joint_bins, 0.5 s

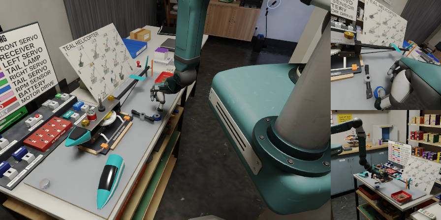R joints -29 66 115 -40 23, 471 261 89, -5 25 -97, 98 18 -1, 31, tips 16 15 107, 16 79 108, 6 44 74. Torso joints 873. Base. Camera -188 359 604, 76 -17 -63, -18 -98 5

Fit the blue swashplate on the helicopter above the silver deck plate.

132 154 108 122 131 82 128 128 128 128 128 128 128 128 128 128 128 128 128
